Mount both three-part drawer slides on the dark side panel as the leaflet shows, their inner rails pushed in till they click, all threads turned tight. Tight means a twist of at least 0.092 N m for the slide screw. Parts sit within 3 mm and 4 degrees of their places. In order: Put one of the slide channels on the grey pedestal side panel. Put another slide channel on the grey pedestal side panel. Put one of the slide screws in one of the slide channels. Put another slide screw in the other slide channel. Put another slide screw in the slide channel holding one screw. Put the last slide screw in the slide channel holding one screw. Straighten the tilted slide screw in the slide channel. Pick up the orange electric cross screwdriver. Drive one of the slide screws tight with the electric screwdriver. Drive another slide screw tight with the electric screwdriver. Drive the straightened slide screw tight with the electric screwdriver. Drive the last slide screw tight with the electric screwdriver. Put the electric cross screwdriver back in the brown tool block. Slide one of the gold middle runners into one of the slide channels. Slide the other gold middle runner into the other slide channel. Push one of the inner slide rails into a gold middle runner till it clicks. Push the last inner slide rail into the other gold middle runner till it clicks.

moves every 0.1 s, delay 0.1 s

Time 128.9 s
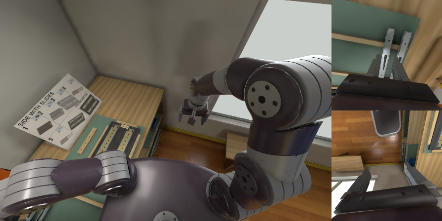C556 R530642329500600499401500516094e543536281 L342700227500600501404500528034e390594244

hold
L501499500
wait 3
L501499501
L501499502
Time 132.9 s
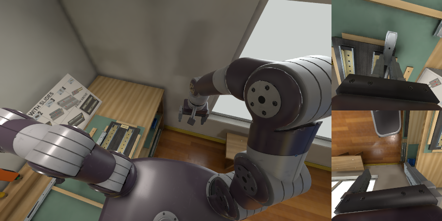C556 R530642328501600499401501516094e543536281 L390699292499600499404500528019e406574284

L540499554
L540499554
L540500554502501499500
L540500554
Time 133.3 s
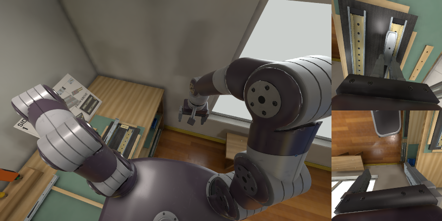C556 R530642328501600499401501516094e543536281 L406699315499600499404499528019e417573302

L540499554
L541498555
L541498555
L540499554
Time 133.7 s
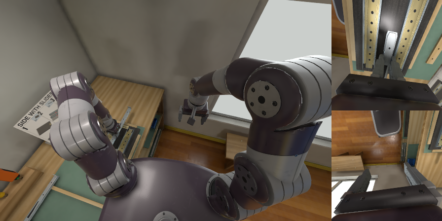C556 R530642328501600499401501516094e543536281 L423699339499600499404499528019e431574317

L540499553
L539499552
L534500546
L528504538
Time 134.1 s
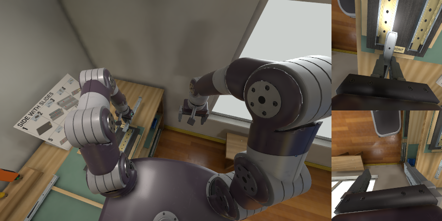C557 R529642328500600499401501516094e543536280 L439699361499600499404499528019e444579328

L519513524
L510520512
L504519505
L502514501501500499500
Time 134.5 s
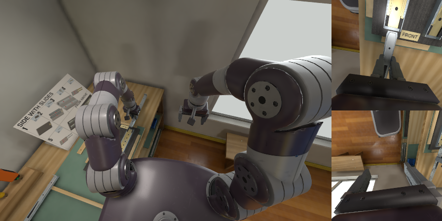C557 R529642328500600499401501516094e543536280 L446705370499600499404500528019e450587334

L501507500
hold
hold
hold
hold
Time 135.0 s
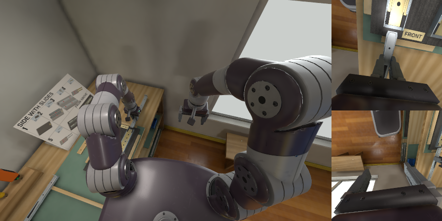C557 R529642328500600499401501516094e543536280 L446708370500600500404500528019e449591335

hold
L500499498
hold
L500498498
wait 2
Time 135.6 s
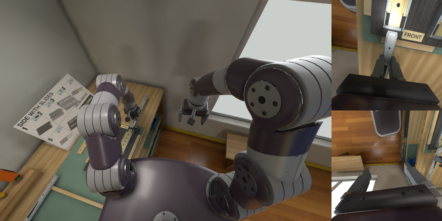C557 R529642328500600499401501516094e543536280 L446708370500600500404500528019e449590335

L500499498501500500500
L499500496
L499499496501500500500
L500499497501500500500
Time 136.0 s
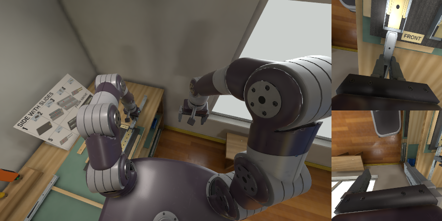C557 R529642328500600499401501516094e543536280 L445709369500600500404500528019e449590335

L500500496
L499500494501500500500
L498500493
L498500493
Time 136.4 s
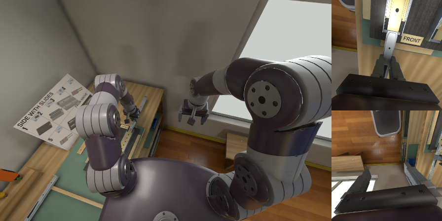C557 R529642328500600499401501516094e543536280 L445709367500600502404500528019e449590334

L498501493
L499501492
L499500491
L498499490
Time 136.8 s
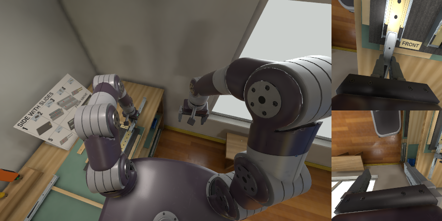C557 R529642328500600499401501516094e543536280 L444710364500600502404500528019e448589333

L497499489
L497499488500500500500
L497499488
L498499489
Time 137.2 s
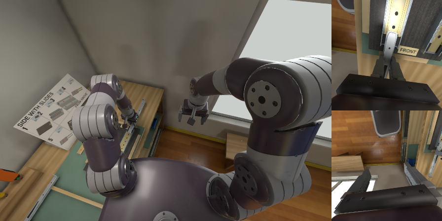C556 R529642328500600499401501516094e543536280 L443710360500600501404500528019e447588332

L498499489499500500500
L498499490
L499499493
L500499497
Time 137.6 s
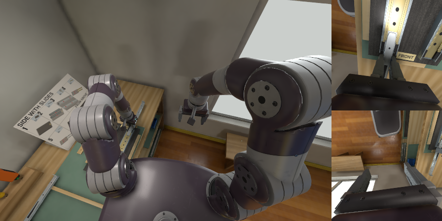C556 R529642328500600499401501516094e543536280 L442710356500600500404500528019e446587331

hold
hold
L500499499500500500515
hold
hold
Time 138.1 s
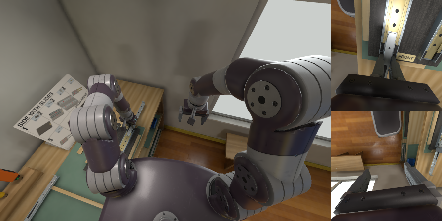C557 R529642328500600499401501516094e543536280 L441710356500600500404500528024e445587331

hold
L501495500
L501489500
L502484503
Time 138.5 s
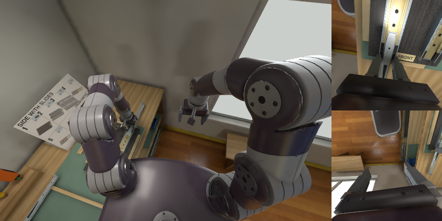C556 R529642328500600499401501516094e543536280 L441709356500600500404500528034e446587331

L503481508
L507484521
L512492538
L516498551501500500474
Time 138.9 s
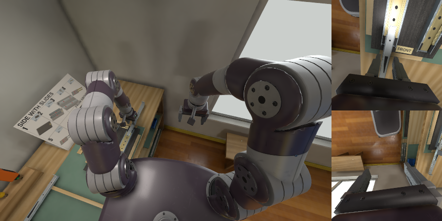C556 R529642328500600499401501516094e543536281 L443702361500600500404500529034e447582331

L518499559502500500500
L519498563505500499500
L520497565509500497500
L519497563511500497500
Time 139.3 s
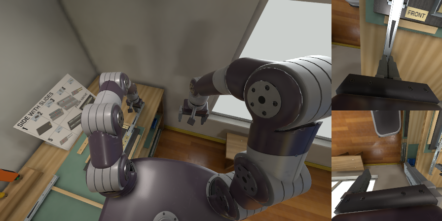C557 R529642328500600499401501516094e543536280 L450702385500600503404500529006e452592338

L518497560511500497500
L515501549510500497500
L510509533508500498500
L505517518
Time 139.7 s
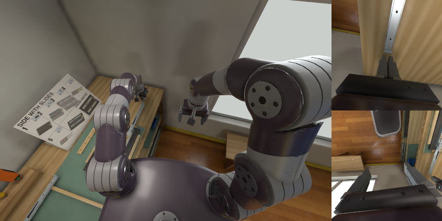C557 R529642328500600499401501516094e543536280 L458702411505599516404500528006e456606344

L502522506
L499518495
L496509485
L494501479499500500500
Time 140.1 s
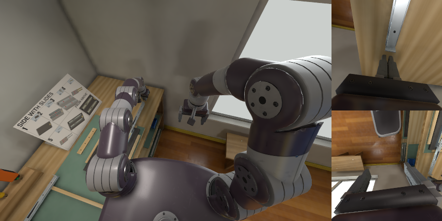C557 R529642328500600499401501516094e543536280 L459710415505598519404500528006e456616345

L494499476497500501500
L493499473495500501500
L491500468493500502500
L489500462492500502500
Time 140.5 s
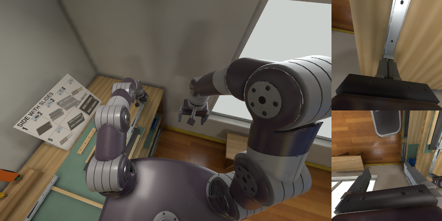C557 R529642328500600499401501516094e542536280 L456711405505599516404500529006e455608343

L488500457491500502500e496485491
L487500454492500502500
L487499454493500502500
L488499455495500502500
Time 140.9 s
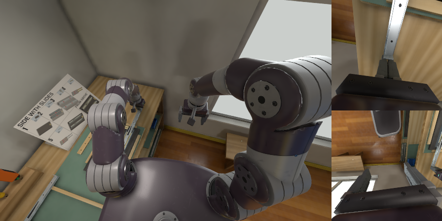C557 R529643328500600499401501516094e542536280 L451711388502600505404500529006e452601340

L488499456
L488499458
L489499461
L491499469
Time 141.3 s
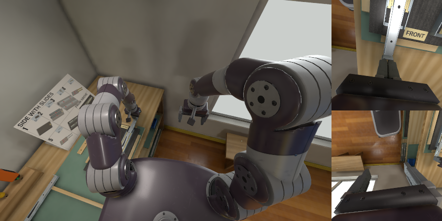C557 R529643328500600499401501516094e542536281 L445711369500600501404500529006e449593334

L494499479
L497499485
L497499488
L497499488
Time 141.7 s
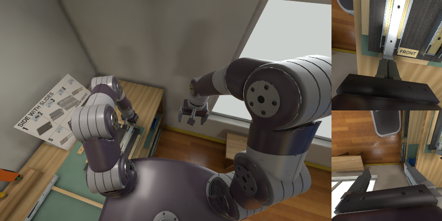C556 R529643328500600499401501516094e543537281 L442711359500600501404500529006e447589331

L497499488
L497499489
L498499490
L498500488
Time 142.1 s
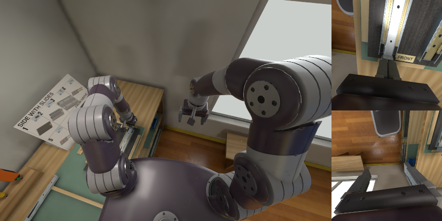C557 R529643328500600499401501516094e542536281 L441711355500600501404500529007e445588330

hold
hold
hold
hold
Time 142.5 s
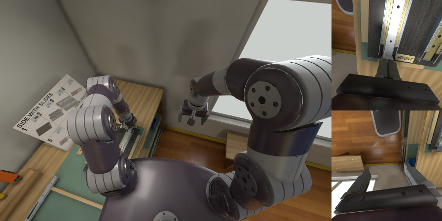C557 R529643327500600499401500516094e542536279 L440711354500600502404499528006e444587328

L500500494
L502499500
L503496505
L504490511
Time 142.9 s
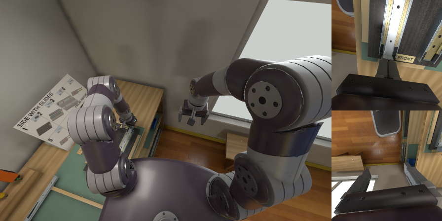C557 R529643328500600499401500516094e542536280 L441711354500600501404500529006e445588329

L504479510
L501471504
L491475489
L479484475
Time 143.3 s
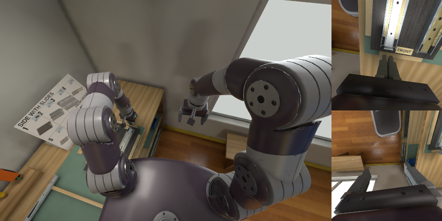C557 R529643328500600499401501516094e542537281 L442703358500600501404500529006e447582328

L468493462
L461498455
L458500451
L458501450499500501528
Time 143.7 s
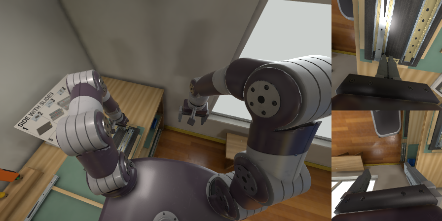C556 R529643328500600499401500516094e543536281 L429699344501600501404500529006e437576321

L458501450
L458500450
L458500450
L459500449
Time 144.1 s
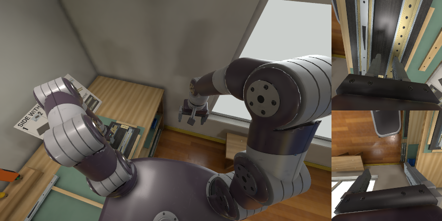C556 R530643328500600499401500516094e543537281 L411699324501600501404500529034e422574309

L459500449
L458500449
L458500449
L459500449
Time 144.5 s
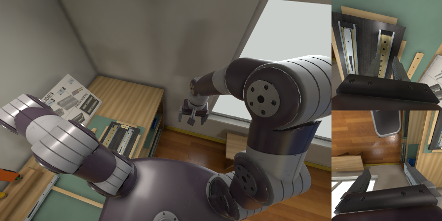C556 R530643328500600499401500516094e543537281 L393699303501600502404501529034e409575293

L459500449
L459500449
L459500449
L459500450
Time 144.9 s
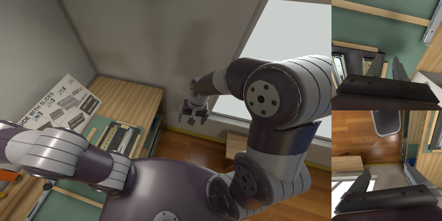C556 R530643328500600499401500516094e543537281 L375700282501600502404500529034e400577277

L458500450498499501500
L459500450
L459500450
L459500451
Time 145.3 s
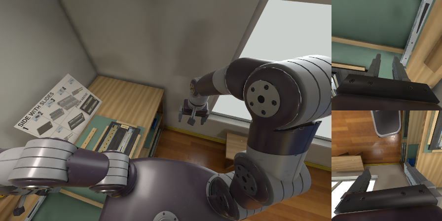C556 R530642328500600499401500516094e543537281 L357700261501600501404501528034e393583263

L459500451
L460500452
L466500458
L473500467
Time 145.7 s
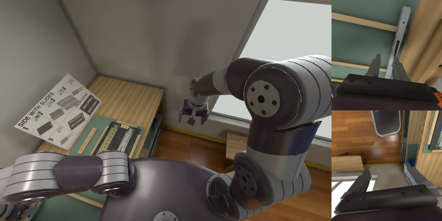C556 R530642329500600499401500516094e543537281 L339700241501600501404501528034e387594252

L481500477
L489499486
L495499493
hold
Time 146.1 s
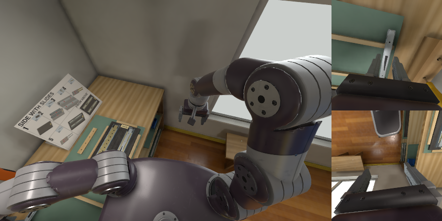C556 R530642329500600499401500516094e543536282 L330700230501600501404501528034e385604246

hold
hold
hold
L501499501
L501499502
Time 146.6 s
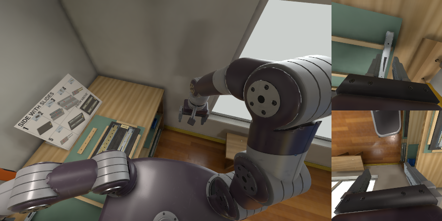C556 R530642329500600499401501516094e543537281 L329700229500600500404500528034e384604246

hold
hold
hold
L502506500
L502514501
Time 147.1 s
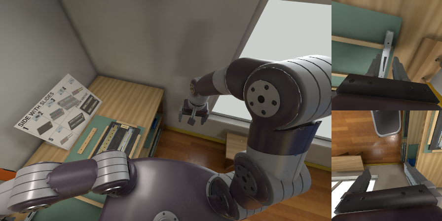C556 R530642329500600499401501516094e543537281 L329700230500600500404500528034e384604246

L502522501
L502525501
L502521501
L501514501
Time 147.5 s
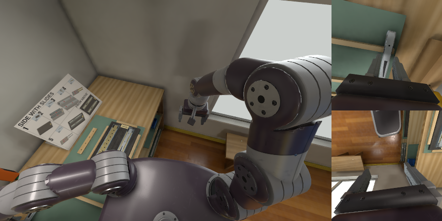C556 R530642329500600499401501516094e543536281 L330709230501600500404500528034e384612246

L501506500
L502501500500500501479
hold
hold
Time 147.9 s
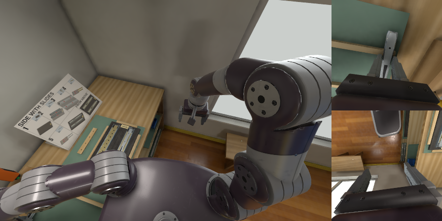C556 R530642329500600499401501516094e543536281 L330713230500600500404500528019e384615246

hold
L501498501500501500494
L501493500
L501486500500500500500
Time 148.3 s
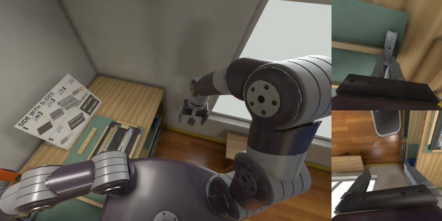C556 R530642329500600499401501516094e543536281 L330713230500600500404500529019e384615246

L501476500
L503470503
L510471516
L519478530
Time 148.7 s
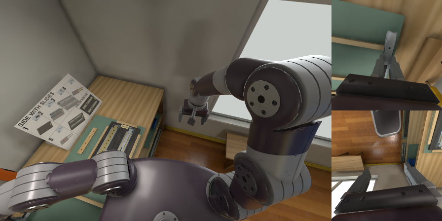C556 R530642329501600499401501516094e543537282 L331703231499600500404499528019e385606246

L527487543
L532495553
L534498556
L535499556
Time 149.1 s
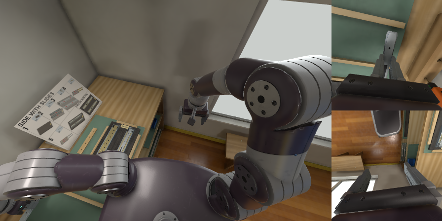C556 R530642328501600499401501516094e543537281 L342699250499600499404499528019e388591256

L535499556
Re500500501 L535499556e514489533
L535499556
L535499556
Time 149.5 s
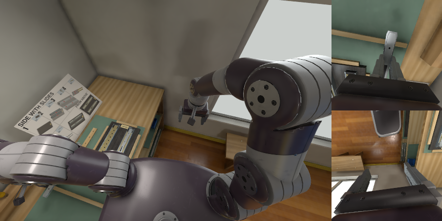C556 R530643328501600499401501516094e543537281 L357699274499600499404499528019e394583270

L534499556
L534500555
L535500555
L535499556
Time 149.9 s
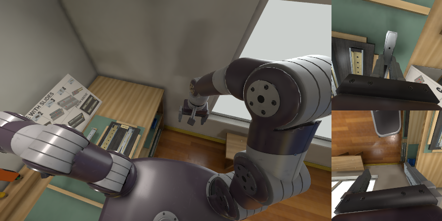C556 R530643328501600499401501516094e543536281 L371699298499600499404499528019e400580286

L534499556
L534499556
L535499556
L535499555502500499500
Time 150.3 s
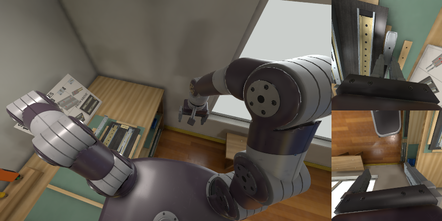C556 R530643328501600499401501516094e543536281 L385699322499600499404499528019e409579302

L535499555
L534498556
L535498555
L535498556
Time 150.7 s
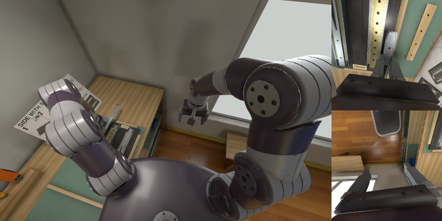C556 R530643328501600499401501516094e543536281 L400699346499600499404499528019e419581316

L534499555
L533499553
L530501547
L524505538
